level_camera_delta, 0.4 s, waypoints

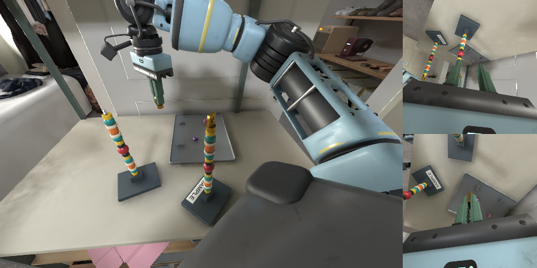R -124 196 387, 0 100 0, -71 0 70, 5. L -399 171 189, 54 74 41, -61 1 79, 34. Base. Head -43 40. Camera 464, 0 65 76, 100 0 0

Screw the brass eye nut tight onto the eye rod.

R449444444500500500495 L500500500501500501500 B500500500 E501500
